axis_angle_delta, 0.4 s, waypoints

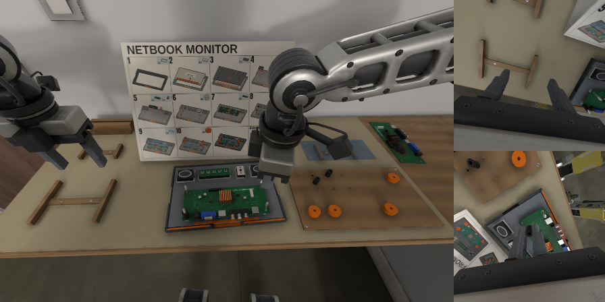R 335 -64 944, 0 -1 -100, -99 17 0, 12. L 338 326 964, 0 0 -100, 15 -99 0, 70. Base. Head 4 47. Camera 119 5 1255, 68 4 -73, 7 -100 0

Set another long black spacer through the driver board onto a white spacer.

right position: -0.7 15.7 0.7; rotation: 0.03 0.00 1.00 16.5; gripper: 0.9
left position: 0.0 0.0 0.0; rotation: -0.99 -0.12 0.02 0.1
base: 0.0 0.0 0.0
